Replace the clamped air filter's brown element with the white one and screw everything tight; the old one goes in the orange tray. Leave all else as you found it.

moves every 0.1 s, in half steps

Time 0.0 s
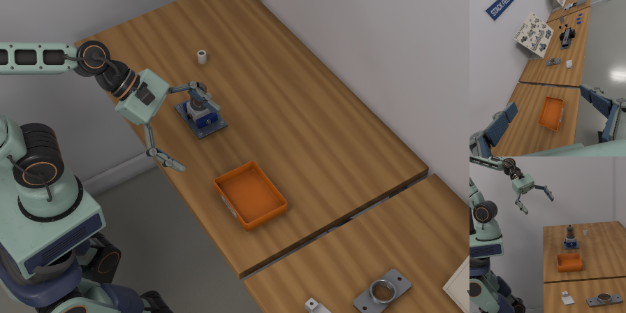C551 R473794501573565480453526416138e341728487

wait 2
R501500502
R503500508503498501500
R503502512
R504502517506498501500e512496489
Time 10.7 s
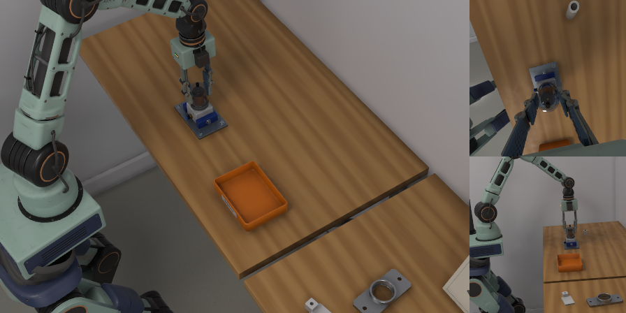C551 R465850590501600500579499562044e412730541

R502500499499392503500
R503500501499392503500
R503500501499390503500
R503500501499392503500
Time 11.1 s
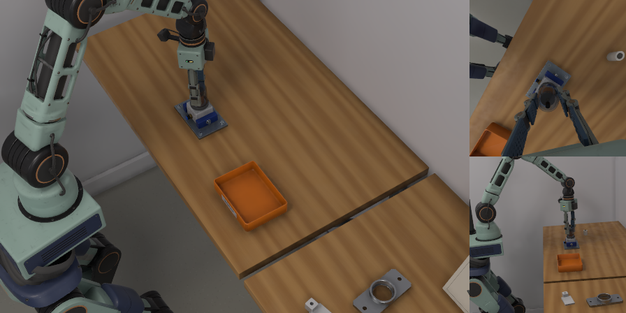C551 R465850590500600500517500598044e416729537

R503500501500392500500
R503500501500390500500
R503500501500390500500
R503500501500392500500
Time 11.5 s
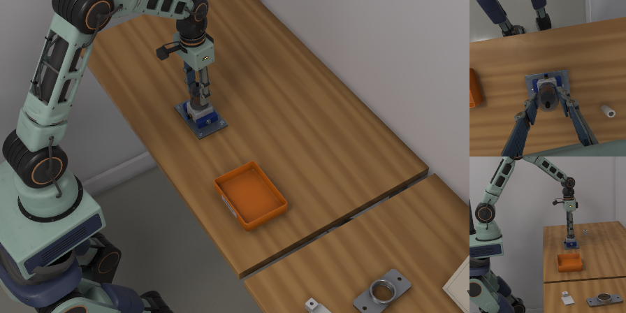C551 R465849590500600500430500572044e420730533

R503500501500392500500e525504480
R503500501500392500500
R503500501501392502500
R501500502501392502500
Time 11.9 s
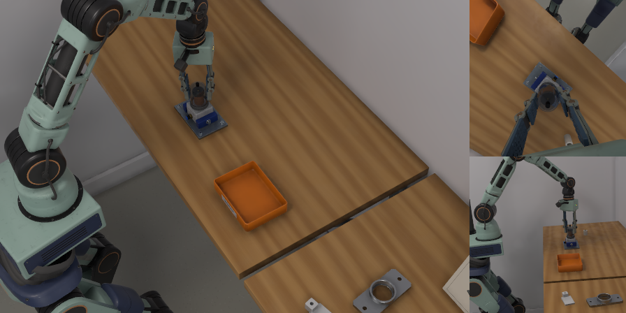C551 R465849590500600500400500508044e425731529

R501500502501390502500
R501500502499390503500
R501500502499390503500
R501500502499392503500
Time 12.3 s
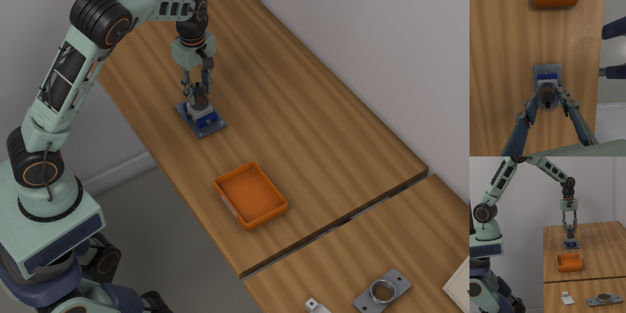C551 R465849590501600500435501424044e429732525

R501500502499392503500
R501500502498390501500
R500500500498392501500
R500500500498392501500
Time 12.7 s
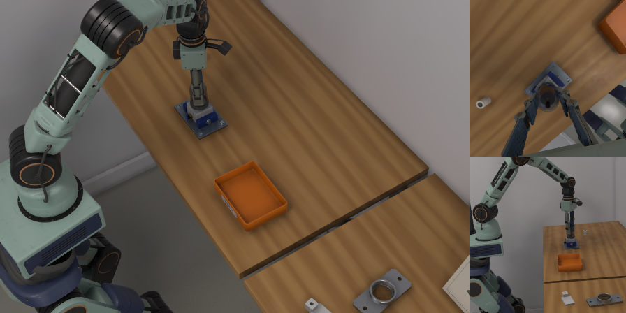C551 R465849590500600501502501400044e435734521

R500500500498392501500e536524478
R502500499498408501500
R502500499498428501500
R502500499498462501500
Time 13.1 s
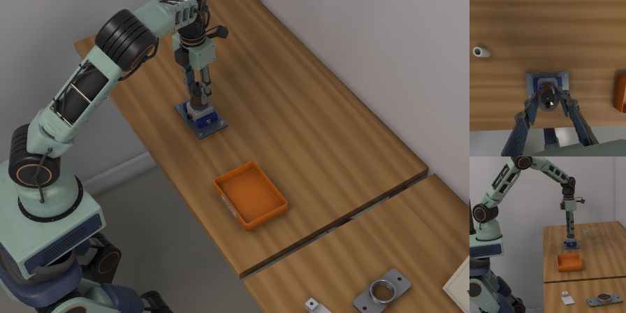C551 R465849590500600501569500428044e441738516

hold
hold
R502500499500500500513
hold
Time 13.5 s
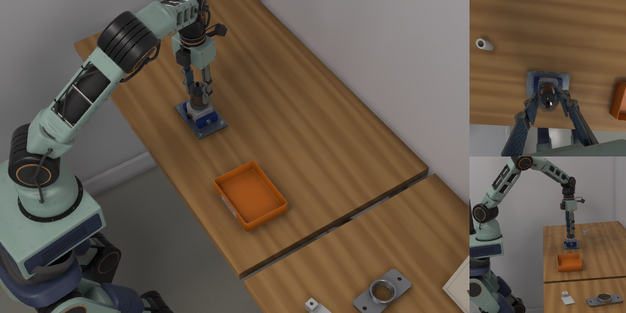C551 R465849590500600500577500436045e441739516

hold
hold
R498502501500506500500
R498502501500530500500
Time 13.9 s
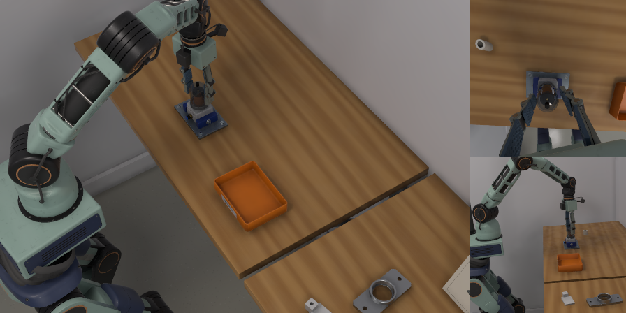C551 R466849590500600500575500434058e441739516

R498500501500556500500
R498498501499582498500
R499500498499602498500
R500500500500608500500
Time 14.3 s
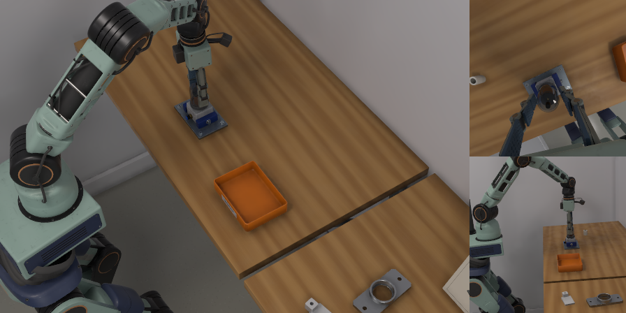C551 R465849590500600500526500404058e436735520

R500500500500610500500
R500498500500608500500
R498500501500608500500
R500500500499608498500
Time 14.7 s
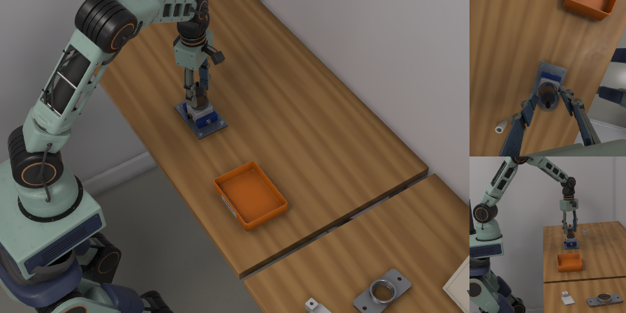C551 R465849590500600500446500416058e430733524

R500500500499608498500
R500500500500608500500
R499500498500610500500
R500500500499610498500
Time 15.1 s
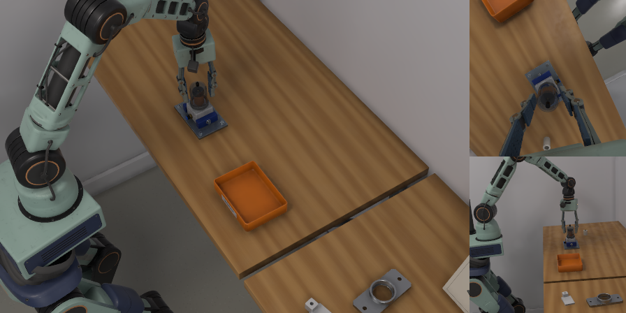C551 R465849590500600500404500472058e425731529

R498498501499610498500
R500500500500608500500
R500500500500608500500
R500500500500610500500
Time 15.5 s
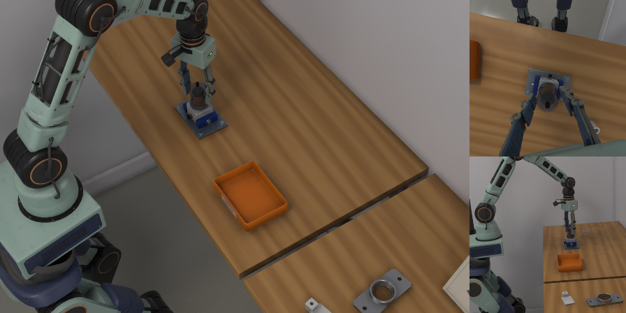C551 R465849590500600500422500562058e421730533

R500500500500608500500
R500500500500608500500
R500500500499606498500
R500500500499608498500
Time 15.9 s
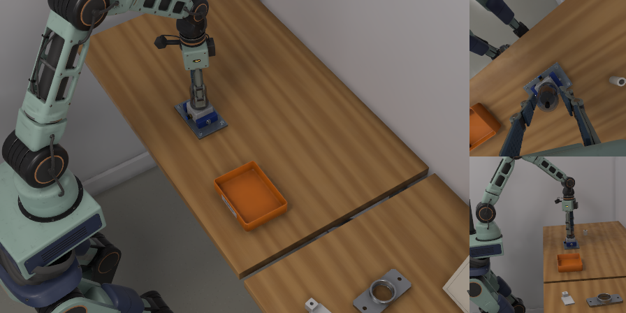C551 R465849590500600500493500600058e416729536

R498500501500610500500e489500512
R500500500500608500500
R500500500500608500500
R498500501500608500500
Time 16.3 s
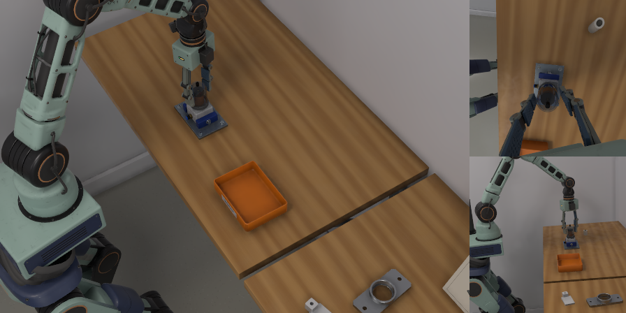C551 R465849590500600500561500579058e413729539

R499500498499610498500
R501500497499610498500
R500500500500606500500
R500500500500608500500
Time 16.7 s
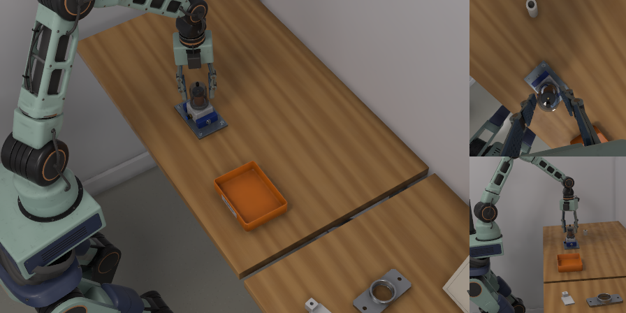C551 R465849590500600500600500497058e409730543

R500500500500606500500
R500500500500592500500
R500500500498570501500
R501500502498540501500
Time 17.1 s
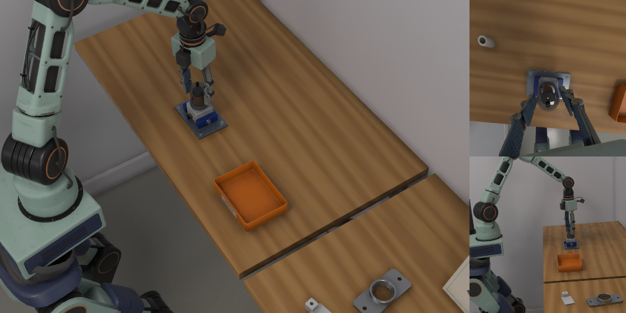C551 R465849590500600500575501434058e406731547

R501500502499512498500
R500500500
R497500499500498500460
R500500500500498500460
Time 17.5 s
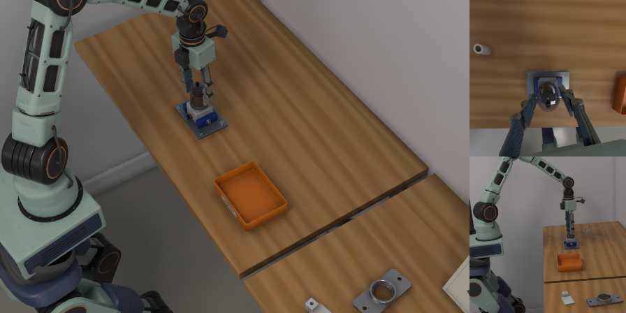C551 R465849590500600500572500430058e405731547

R500500500500500500460
R500500500500500500460
R498500501500500500490
R498500501500500500490
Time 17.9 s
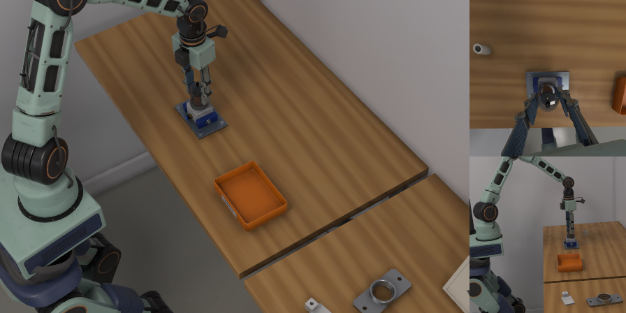C551 R465849590500600500572500430045e405731547

R498500501500494500490
R498500501500470500500
R498500501501442502500
R498500501501418502500
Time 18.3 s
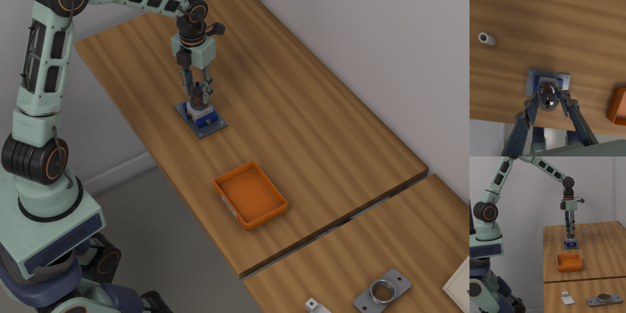C551 R465849590500600500585500448044e406731546

R498500501501398502500
R498500501501390502500
R498500501501390502500
R498500501501390502500
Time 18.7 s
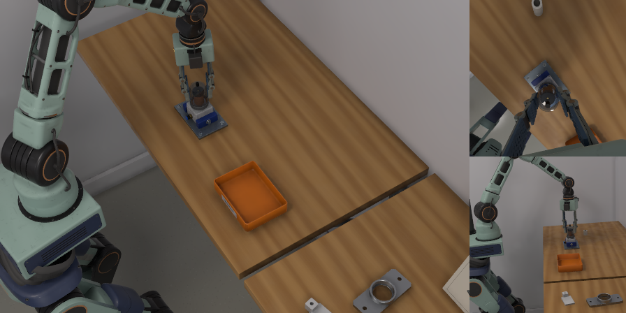C551 R465849590501600500597499525044e410730542

R498500501499392503500
R498500501499390503500
R498500501499390503500
R498500501499390503500
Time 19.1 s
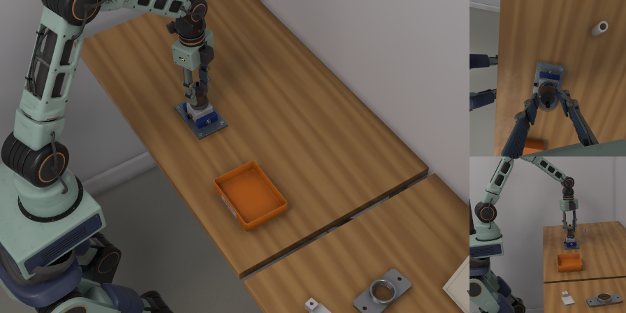C551 R465849590501600500547499588044e413729539

R498500501499392503500
R498500501499390503500
R498500501499390503500
R498500501498390501500
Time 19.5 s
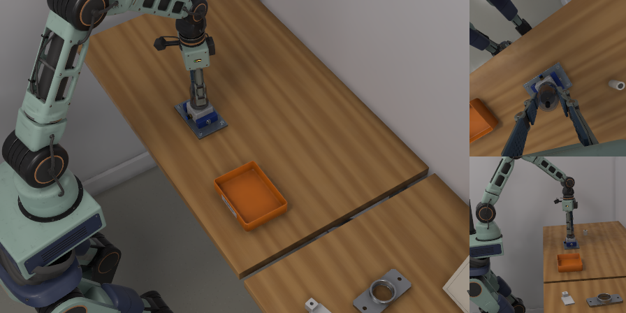C551 R465849590501600501466500594044e417729535

R498500501498392501500
R498500501498392501500
R497500499498390501500
R497500499498392501500
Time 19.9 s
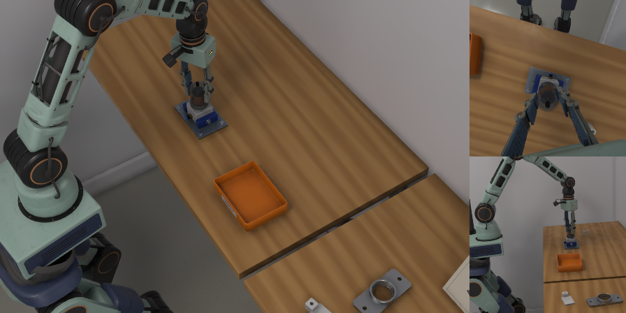C551 R465849590500600501408500538044e421730532

R497500499498390501500
R498500501498392501500
R500500500498392501500
R500500500501392502500
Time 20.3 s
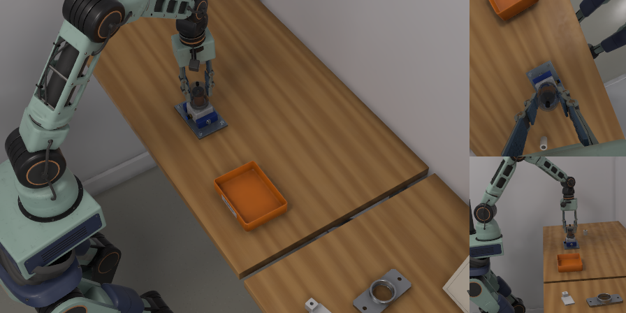C551 R465849590500600500409500458044e425731528

R500500500501390502500
R500500500499390503500
R500500500499390503500e532512476
R500500500499392503500
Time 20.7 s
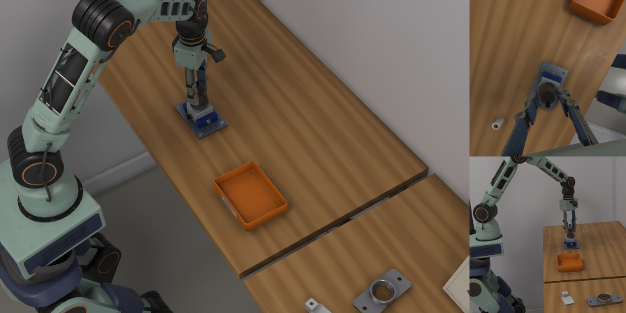C551 R465849590501600500472500404044e431732524

R500500500499392503500
R500500500498392501500
R500500500500394500500
R500500500500410500500
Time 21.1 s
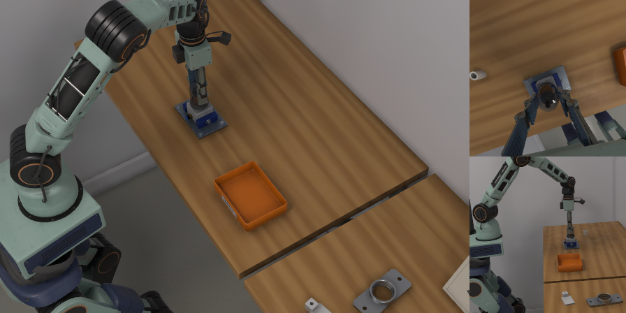C551 R465849590500600500551500414044e437735519

R500500500498428501500
R500500500500460500500
R498500501500488500500
hold
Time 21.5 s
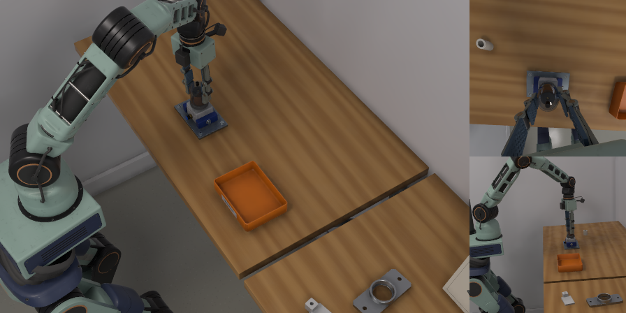C551 R465849590500600500576500435044e439737517

hold
R500500500500500500513
hold
hold
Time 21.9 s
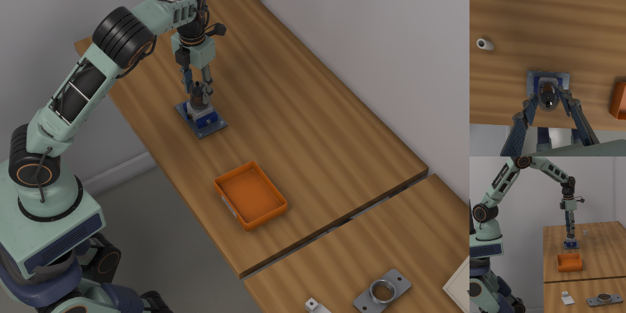C551 R465849590500600500576500436051e439737517

hold
R500500500500516500500
R500500500500542500500
R500500500500570500500
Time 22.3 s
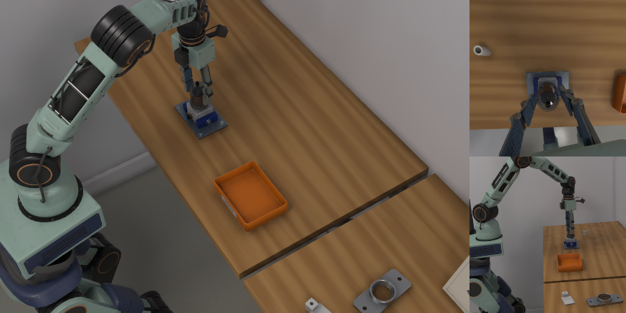C551 R465849590500600500566500425058e438736518

R501500502500594500500
R500500500500606500500
R500500500499608498500
R500500500499610498500
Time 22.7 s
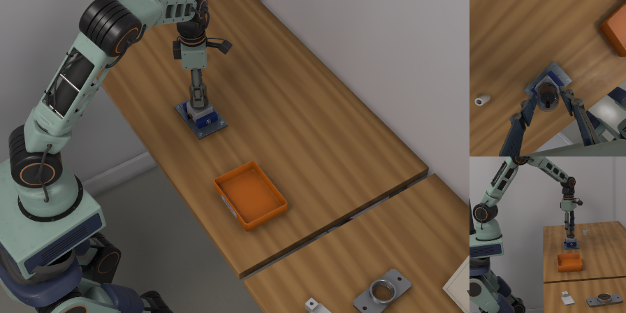C551 R465849590500600500495500400058e432733523

R500500500500608500500
R500500500500608500500
R500498500499606498500
R498500501499608498500
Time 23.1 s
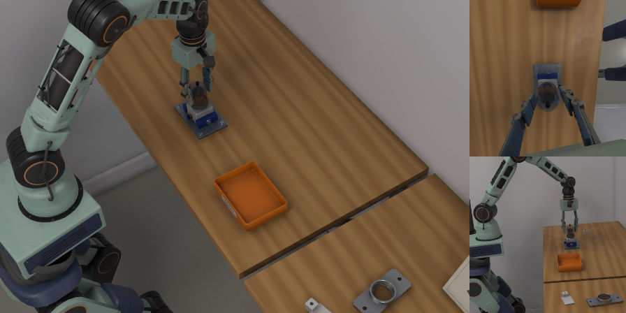C551 R465849590500600500423500437058e427731527

R500500500500608500500
R500500500500608500500
R500500500500610500500
R500500500500610500500
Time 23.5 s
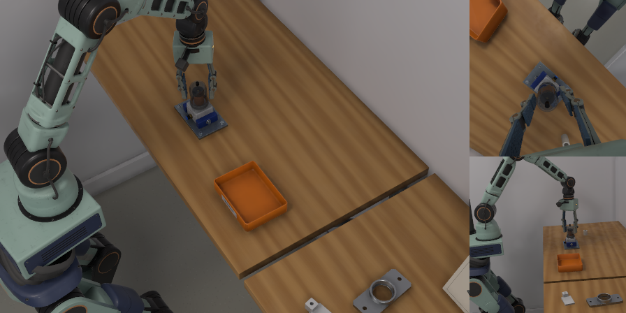C551 R465849590500600500401500515058e422730531

R500500500500608500500
R500500500499606498500
R500500500499608498500
R500500500500608500500e488500511
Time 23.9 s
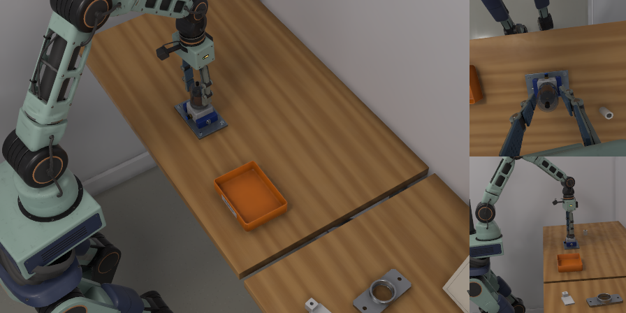C551 R465849590500600500435500576058e418729535

R500500500500610500500
R500500500500610500500
R498500501500608500500
R500500500500608500500
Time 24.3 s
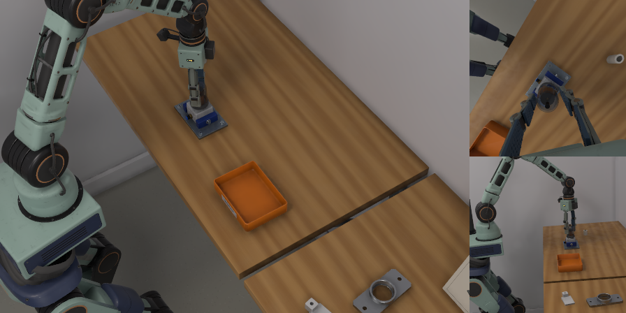C551 R465849590500600500524500597058e415729538

R500500500499608498500
R500500500497610499500
R499500498500608500500
R500500500500608500500
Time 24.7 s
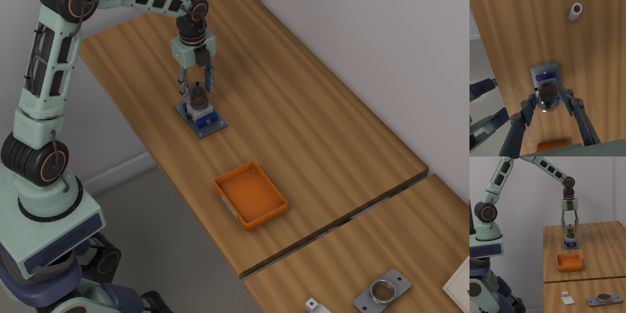C551 R465849590500600500583500556058e411730542

R500500500499610498500
R501500502499608498500
R500500500500608500500
R500500500500598500500
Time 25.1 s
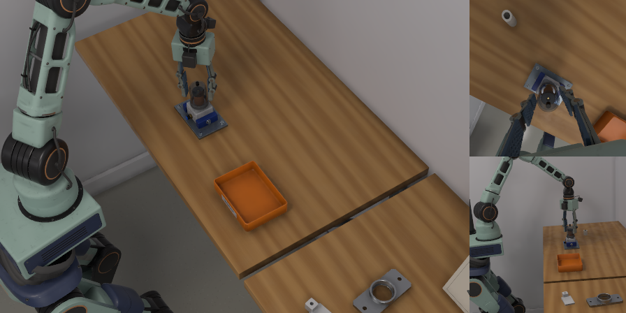C551 R465849590500600500594500467058e407730546

R500500500499582498500
R500500500499554498500
R500500500500524500500
hold
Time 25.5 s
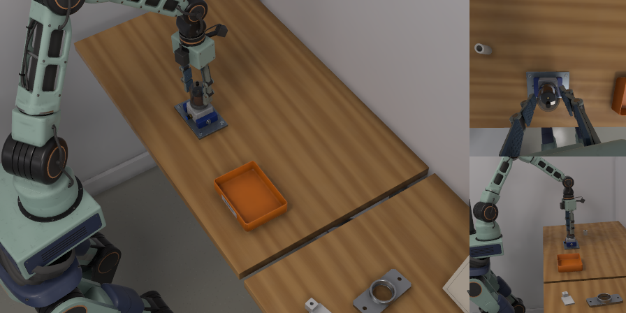C551 R465849590500600500572500431058e404731548

R500500500
R500500500500500500460
R500500500500500500460
R500500500500498500460
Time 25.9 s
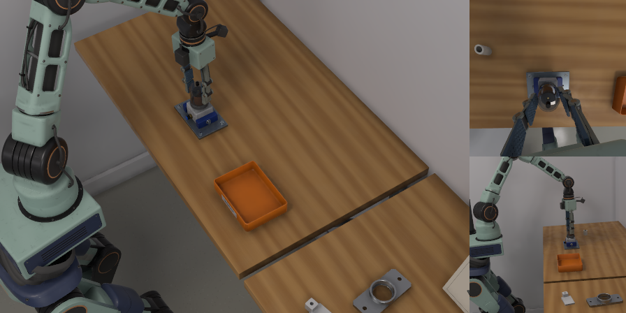C551 R465849590500600500571500430045e404731548

R498500501500498500460
R498500501500500500490
R498500501500500500490
R498500501500484500490
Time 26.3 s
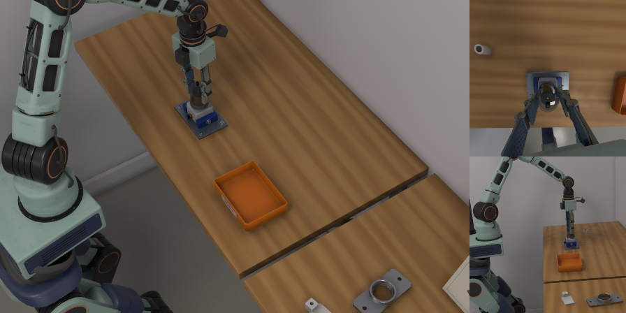C551 R465849590500600500572500430045e404731548

R498500501500458500500
R498500501500430500500
R498500501500406500500
R498500501501394502500
